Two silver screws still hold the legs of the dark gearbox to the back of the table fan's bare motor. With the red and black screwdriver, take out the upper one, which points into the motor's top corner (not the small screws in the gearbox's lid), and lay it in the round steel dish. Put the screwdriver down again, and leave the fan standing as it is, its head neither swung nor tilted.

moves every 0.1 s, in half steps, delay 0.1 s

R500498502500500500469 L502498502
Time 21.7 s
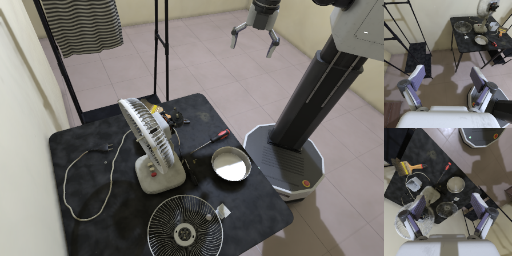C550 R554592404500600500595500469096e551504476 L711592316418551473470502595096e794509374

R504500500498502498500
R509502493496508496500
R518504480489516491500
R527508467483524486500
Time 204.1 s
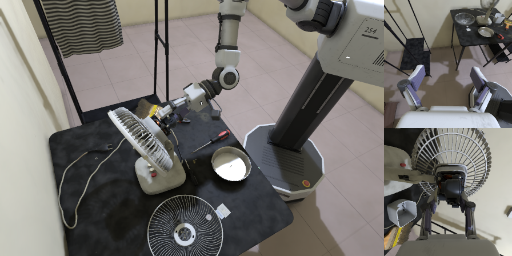C550 R495632369421540454466409478046e544548443 L711617317418551473470502595096e794534374

hold
hold
hold
hold
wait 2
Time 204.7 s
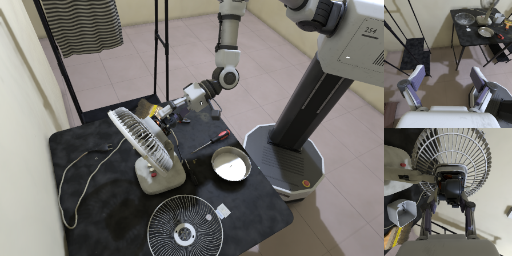C550 R495632369421540453466409478046e544548443 L711617317418551473470502595096e794534374

hold
hold
hold
hold
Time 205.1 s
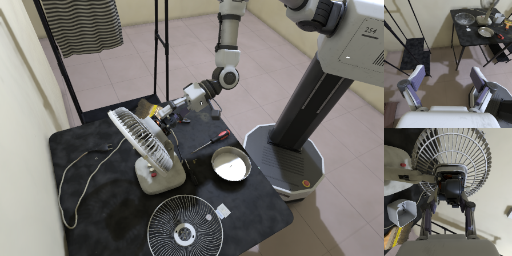C550 R495632369421541453466409478046e544548443 L711617317418551473470502595096e794534374

hold
hold
hold
hold
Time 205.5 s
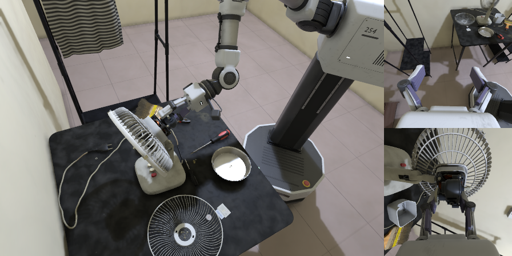C550 R495632369421541453466409478046e544548443 L711617317418551473470502595096e794534374

hold
hold
hold
hold
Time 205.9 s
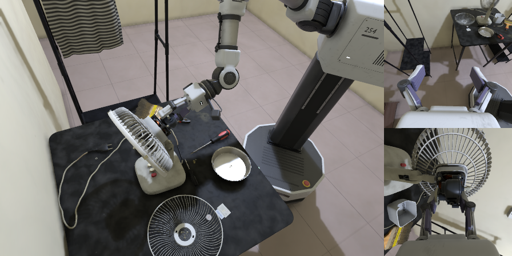C550 R495632369421541453466409478046e544548443 L711617317418551473470502595096e794534374

hold
hold
hold
hold
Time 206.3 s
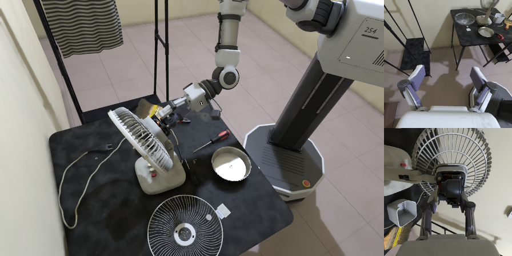C550 R495632369421541453466409478046e544548443 L711617317418551473470502595096e794534374

hold
hold
hold
hold
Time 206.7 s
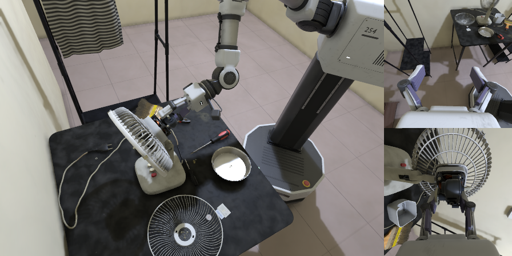C550 R495632369421541453466409478046e544548443 L711617317418551473470502595096e794534374

hold
hold
hold
hold
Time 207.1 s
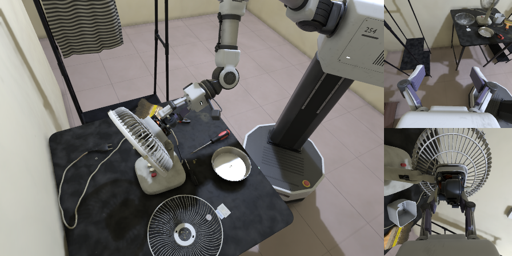C550 R495632369421541453466409478045e544548443 L711617317418551473470502595096e794534374

hold
hold
hold
hold
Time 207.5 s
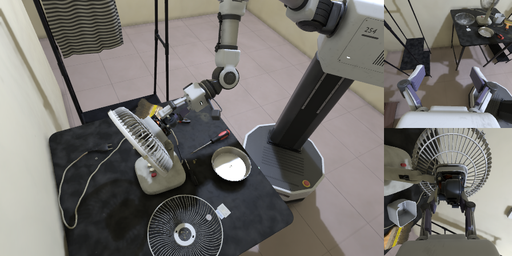C550 R495632369422541453466409477045e544548443 L711617317418551473470502595096e794534374

hold
hold
hold
hold
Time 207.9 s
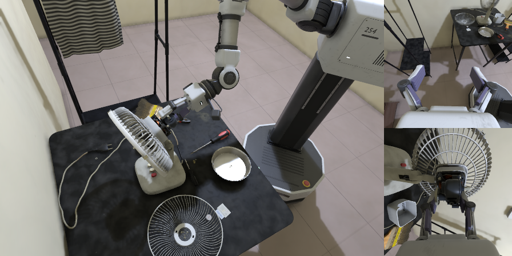C550 R495632369422541453466409477045e544548443 L711617317418551473470502595096e794534374

hold
hold
hold
hold
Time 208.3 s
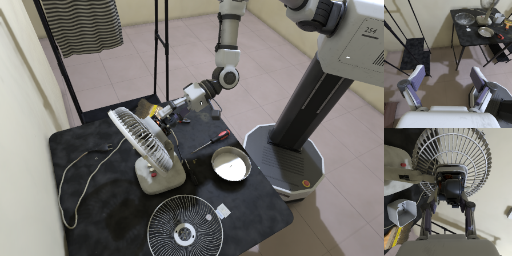C550 R495632369421541453466409477045e544548443 L711617317418551473470502595096e794534374

hold
hold
hold
hold
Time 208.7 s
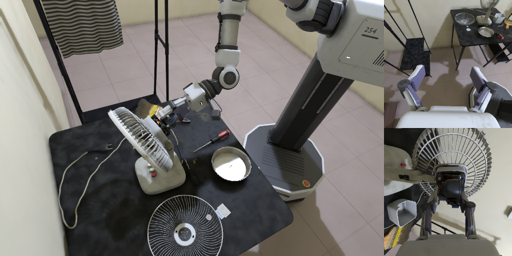C550 R495632369421541453466409477045e544548443 L711617317418551473470502595096e794534374

hold
hold
hold
hold
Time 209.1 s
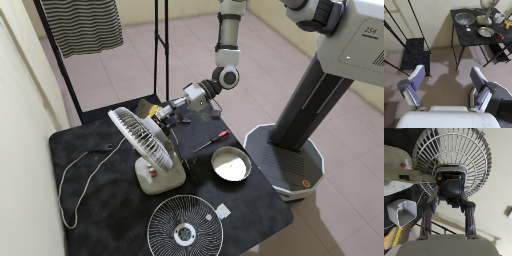C550 R495632369422541453466409477045e544548443 L711617317418551473470502595096e794534374

hold
hold
hold
hold
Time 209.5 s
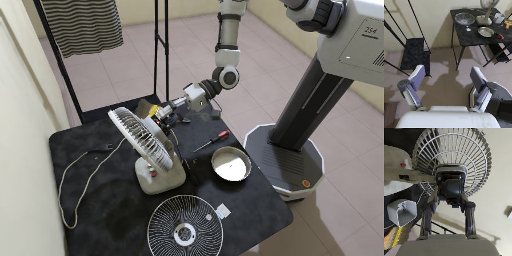C550 R495632369421541453466409477045e544548443 L711617317418551473470502595096e794534374

hold
hold
hold
hold
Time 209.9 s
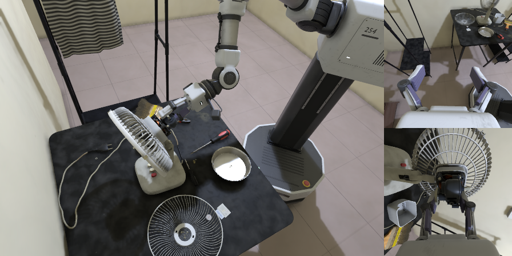C550 R495632369421541453466409477045e544548443 L711617317418551473470502595096e794534374

R502500502496500502500
R502502502
R500504502494500505500
R500508502495500507500
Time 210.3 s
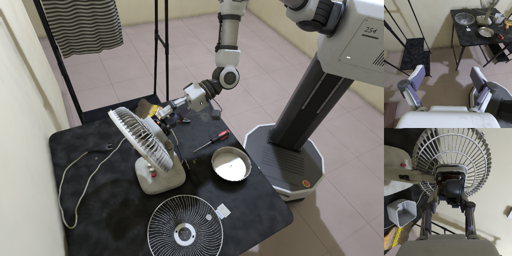C550 R495632369421540453466409478046e544548443 L711617317418551473470502595096e794534374

R500510502495502507500
R498512500495502509500
R498514500495502509500
R498514502495502509500
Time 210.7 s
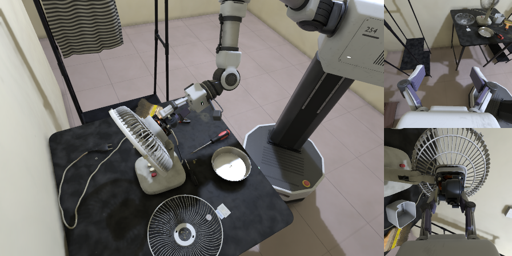C550 R495632369421538452469407479046e544549442 L712617317418551473470502595096e794534373

R498514504495502509500
R498514504495502509500
R498514504495502511500
R498516504
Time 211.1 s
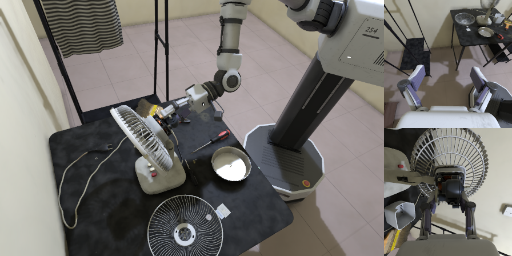C550 R496632369420534452471406481047e544550441 L712617317418551473470502595096e793534373

R498516504497502508500
R499516506497502508500
R496516504497500508500
hold
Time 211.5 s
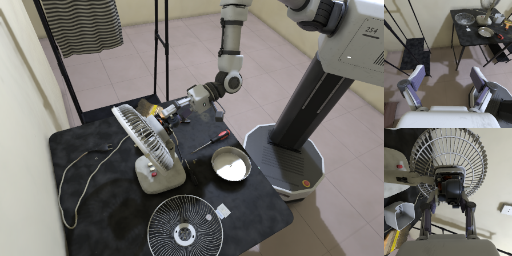C550 R497632369419532451474405482047e544550440 L712617317418551473470502595096e793534373

hold
R494516505
hold
R494516505499502506500
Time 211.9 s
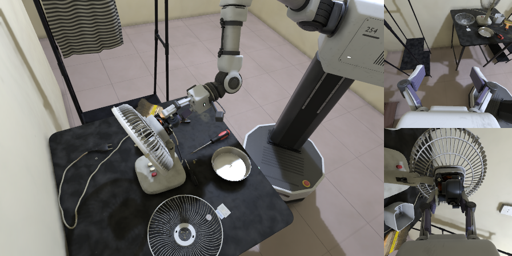C550 R497632369419531451474405482047e544551440 L712617317418551473470502595096e793534373

hold
hold
hold
hold
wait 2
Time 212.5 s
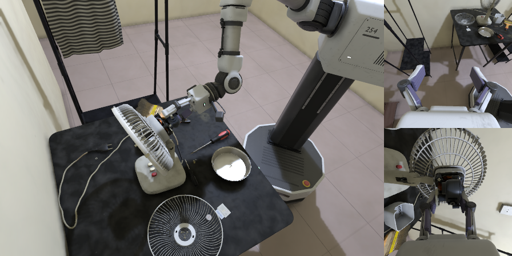C550 R497632369419531451474405482047e544551440 L712617317418551473470502595096e793534373

hold
hold
hold
hold
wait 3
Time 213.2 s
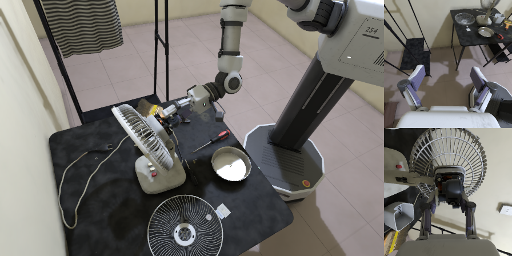C550 R497632369419531451475405482047e544551440 L712617317418551473470502595096e793534373

hold
hold
hold
hold
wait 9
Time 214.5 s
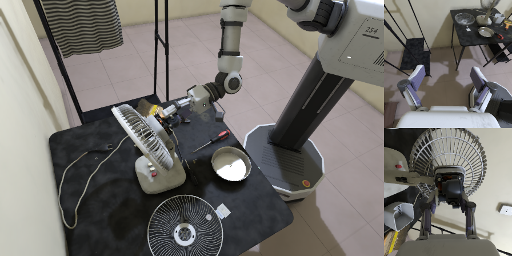C550 R497632369419531451475405482047e544551440 L712617317418551473470502595096e793534373

hold
hold
hold
hold
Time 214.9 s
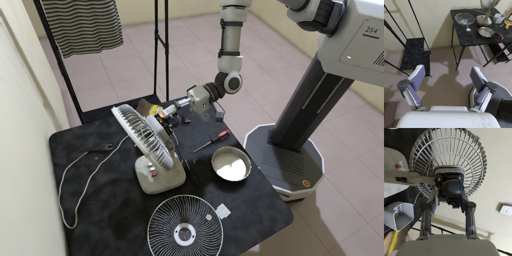C550 R497632369418531451475405482047e544551440 L712617317418551473470502595096e793534373

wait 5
R494518505
hold
R494520505
R494522505
R494524505
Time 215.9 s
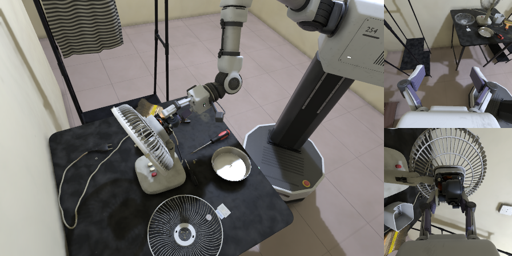C550 R497632369418531451475405482047e544551440 L712617317418551473470502595096e793534373

R494526505
R492528505
R492530503
R492532503
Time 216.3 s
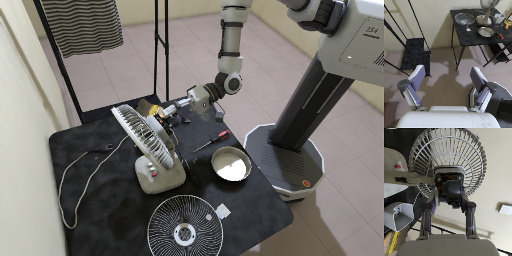C550 R497632369418530451476405483047e544551439 L712617317418551473470502595096e793534373

R494534505
hold
R496534504
hold
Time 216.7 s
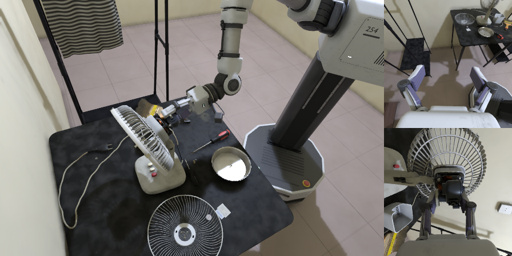C550 R496632369418529451477404483048e544552438 L712616317418551473470502595096e793534373

hold
hold
hold
hold
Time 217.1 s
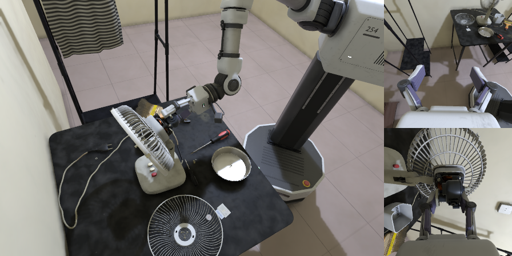C550 R496632369418529451477404483048e544552438 L712616317418551473470502595096e793534373

hold
hold
hold
R496534502
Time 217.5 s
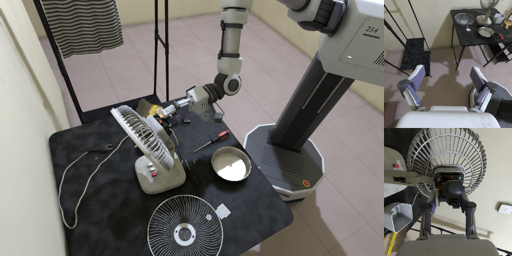C550 R496632369418529451477404483048e544552438 L712616317418551473470502595096e793534373

hold
hold
hold
hold
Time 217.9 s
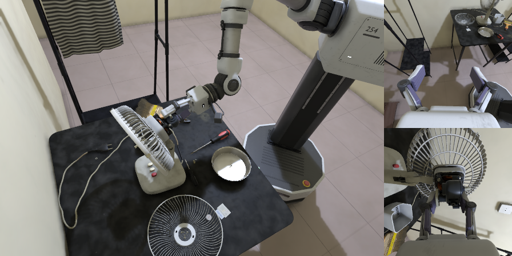C550 R496632369418529451477404483048e544552438 L712616317418551473470502595096e793534373

hold
hold
hold
hold
hold
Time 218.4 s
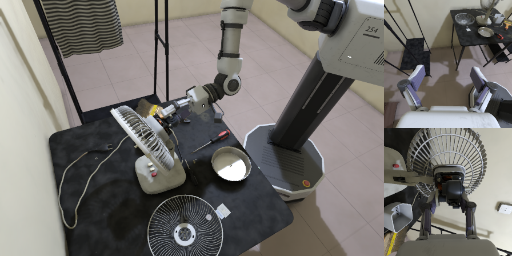C550 R496632369418529451477404483048e544552438 L712616317418551473470502595096e793534373

hold
hold
hold
hold
hold
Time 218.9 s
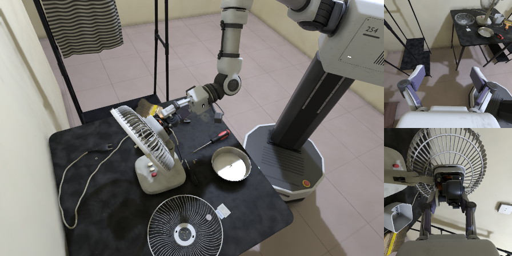C550 R496632369418529451477404483048e544552438 L712616317418551473470502595096e793534373

hold
hold
hold
hold
hold
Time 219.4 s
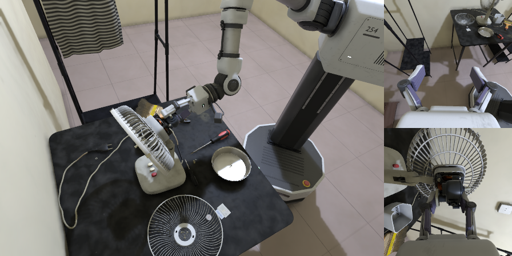C550 R496632369418529451477404483048e544552438 L712616317418551473470502595096e793534373

hold
hold
hold
hold
hold
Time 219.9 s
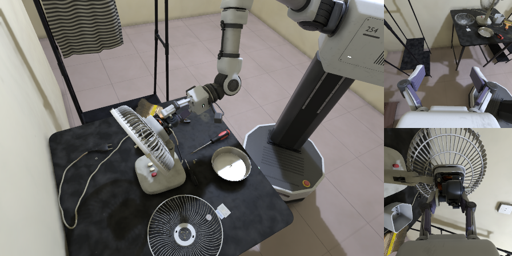C550 R496632369418529451477404483048e544552438 L712616317418551473470502595096e793534373

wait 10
R498532502
R498530504
R498526504
R498524502500500496500
R498520502
R500516502501500494500
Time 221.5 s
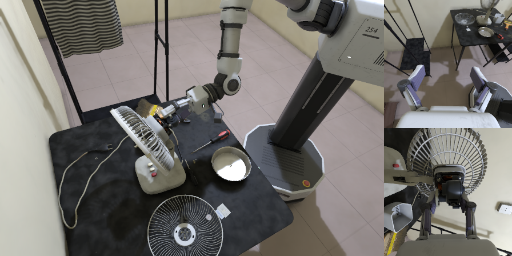C550 R496632369418529451476404482047e544552439 L712616317418551473470502595096e793534373

R500512504501500492500
R500508502501500490500
R500506502501500490500
R500502500501500490500
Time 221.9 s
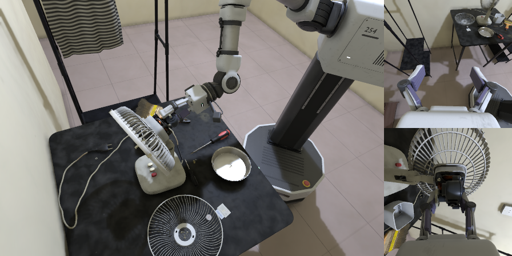C550 R495633369419534453472406480046e544550440 L711616317418551473470502595096e793534374

R500498500501498492500
R502496502499498492500
R502494504
R502494504498500496540
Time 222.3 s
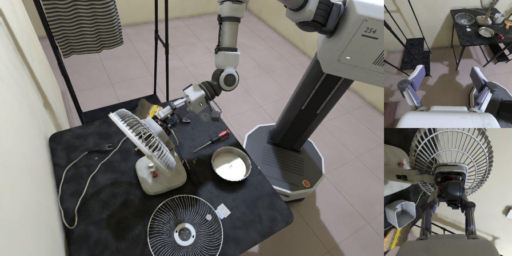C550 R495633369421539453468408478045e544549442 L711617316418551473470502595096e794534374

R502494502498500498540
R502496502498500498540
R502498502500500500526
R500500502
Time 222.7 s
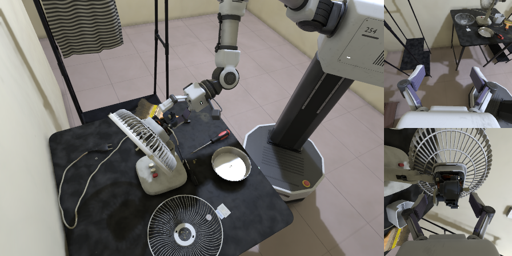C550 R495632369421540453467408479094e543549443 L711616317418551473470502595096e794534374

hold
hold
hold
R500500500494496501500
R500502498488490501500
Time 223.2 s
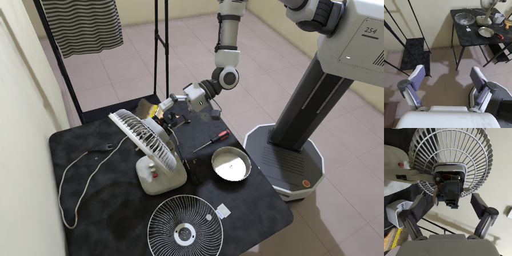C550 R495632369421540453467408478096e543549443 L711616316418551473470502595096e794534374

R500506496482484504500
R500506496478480504500
R499508494474476504500
R499508494475476506500
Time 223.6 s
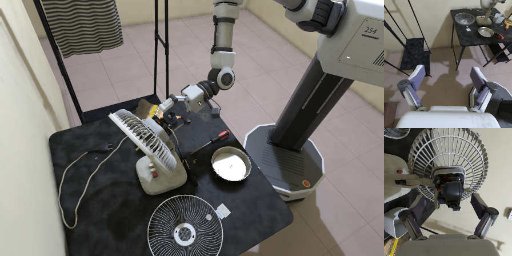C550 R494633368426532442470406486096e540553448 L711616316418551473470502595096e794534374

R499508494475476506500
R499506494475474506500
R499506494474474504500
R499506494474476504500
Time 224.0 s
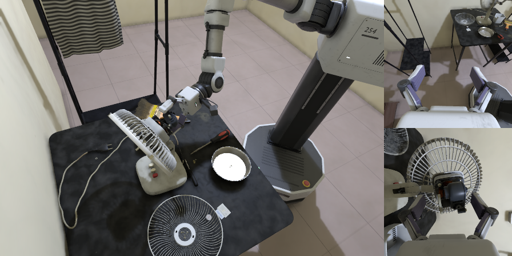C550 R494635366436518425476403498096e536561452 L711617316418551473470502595096e794534374

R502506496478480504500
R502504498484486504500
R502500500492492503500
hold
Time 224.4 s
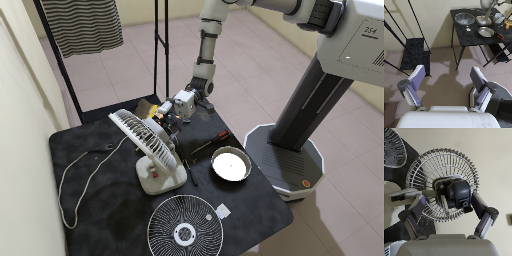C550 R493637365447504416478403509096e535567451 L711617316418551473470502595096e794534374

hold
hold
R502498502
hold
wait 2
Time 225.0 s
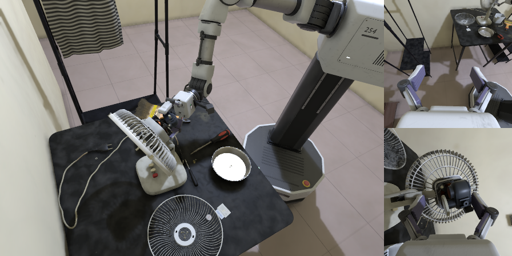C550 R494637364448503415478403510096e535568451 L711617316418551473470502595096e794534374

R502498500
R502498498
R500500496
R500500496
R500500496
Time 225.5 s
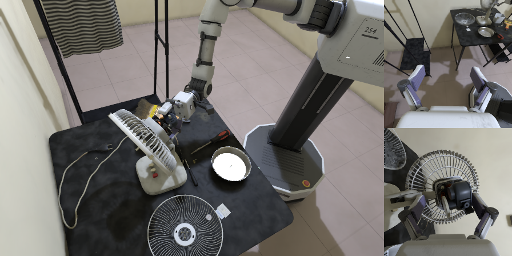C550 R493637364448503415478403510096e535568449 L711617317418551473470502595096e794534374

R502498502
hold
hold
hold
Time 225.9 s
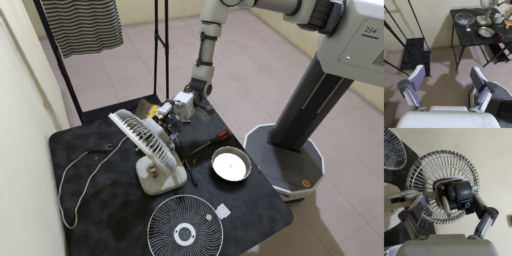C550 R493637364448503415478403510096e535568449 L711617316418551473470502595096e794534374

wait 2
R502502502
R502504502
R500506502
R500506502
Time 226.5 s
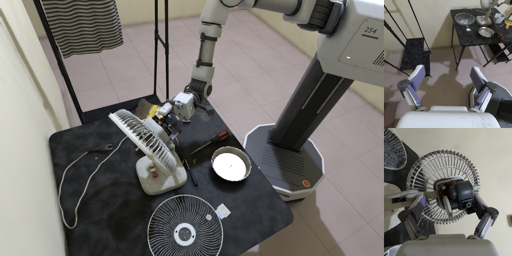C550 R494637364448503415478403510096e535568449 L711617317418551473470502595096e794534374

hold
R500508502
hold
hold
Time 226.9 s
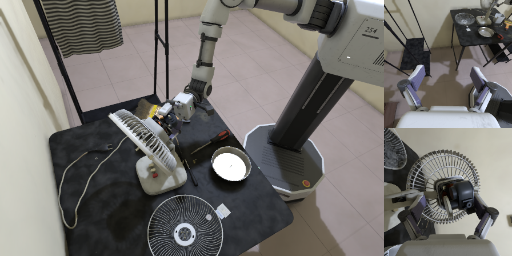C550 R494638364448503415478403510096e535568448 L711617317418551473470502595096e794534374

hold
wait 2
R502504502
R502500502
R500498500
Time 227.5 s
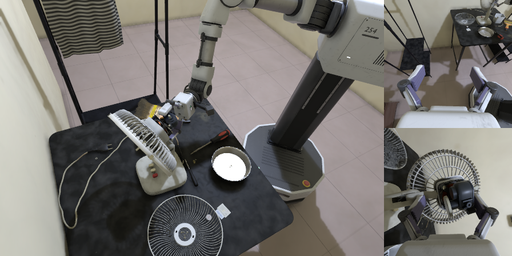C550 R494638364448504415478403509096e535568448 L711617317418551473470502595096e793534373

R498498498
R498498496
R497498494
R498502496
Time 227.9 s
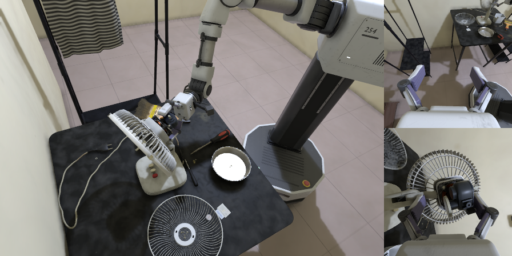C550 R493637363448504415478403509096e535568448 L711617317418551473470502595096e794534374

R498506498
R498508500
R500510500500504502500
R500510498502508502500
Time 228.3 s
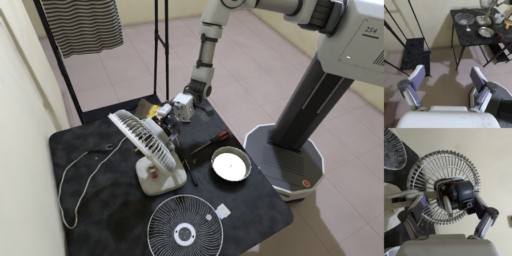C550 R493638363448503415478403510096e536568447 L711616317418551473470502595096e794534374

R502510498504512502500
R502510498504514502500
R504510496504514502500
R504510496504512502500
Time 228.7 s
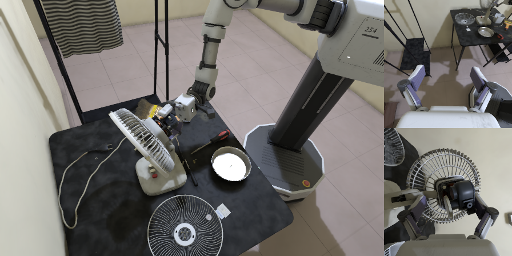C550 R493638363441505419480402509096e537567444 L711616317418551473470502595096e793534373

R504510496504510502500
hold
R500510498
hold
